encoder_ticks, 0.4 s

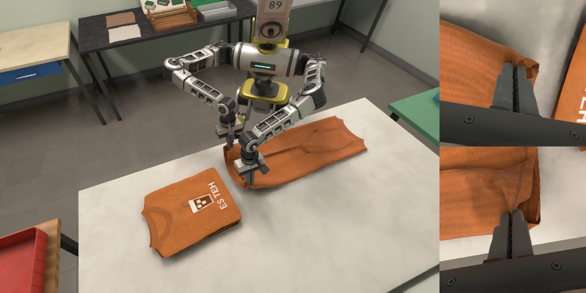R joints 101 29 -106 107 -90 69 -143, 432 -61 79, 13 11 -98, 64 -77 0, 2. L joints 102 4 -120 55 107 -73 86, 588 72 79, 14 11 -98, 64 -76 0, 3. Torso joints 348. Base. Camera 1086 143 912, -59 -23 -78, -32 95 -4
3198,2382,838,3266,1024,2830,425,2,3208,2096,678,2669,3268,1217,3031,3,348,0,0,2048

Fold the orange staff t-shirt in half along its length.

3252,2388,888,3275,1085,2884,421,0,3268,2119,707,2704,3270,1165,3036,0,348,0,0,2048
